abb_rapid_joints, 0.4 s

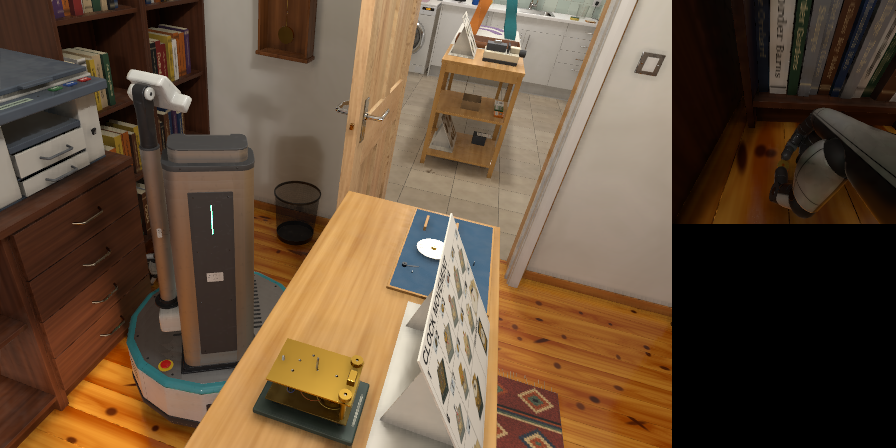R joints -18 80 87 -53 -47 70, 534 351 17, -30 38 -87, 76 65 2, 5, tips 25 45 155, 26 81 157, 9 62 96, -14 58 85, -30 57 77. Torso joints 17. Base. Camera -1295 -7 1537, 80 -25 -54, -23 -97 10
MoveAbsJ [-18.3,80.4,86.8,-53.5,-47.2,70.2], vmax, fine, tool0;
g_MoveTo 5.3;
Set_thumb [25.1,45.0,154.9];
Set_index [25.6,81.0,157.0];
Set_middle [9.3,62.1,95.7];
Set_ring [-14.0,58.4,85.3];
Set_little [-30.0,56.8,77.2];
Set_torso [16.5];
Set_base [0.0,0.0,0.0];

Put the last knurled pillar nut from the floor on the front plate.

MoveAbsJ [-15.7,76.9,88.1,-56.1,-39.0,58.3], vmax, fine, tool0;
g_MoveTo 0.0;
Set_thumb [25.1,48.1,152.9];
Set_index [26.2,78.0,155.5];
Set_middle [9.2,62.4,95.7];
Set_ring [-14.0,59.4,84.3];
Set_little [-29.5,56.8,77.3];
Set_base [-0.1,-0.1,0.0];
